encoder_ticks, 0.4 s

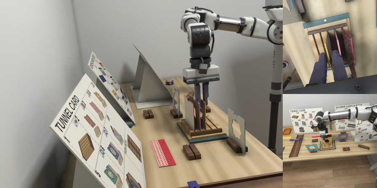R joints 24 103 -94 101 -77 82 -10, 696 231 919, 0 1 -100, 100 -8 0, 13. Torso joints 617. Base. Camera 1051 1068 1235, -17 -94 -29, -98 20 -9
2321,3223,973,3197,1167,2986,1934,13,617,0,0,2048

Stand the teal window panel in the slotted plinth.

2325,3246,1001,3188,1196,3011,1926,13,617,0,0,2048
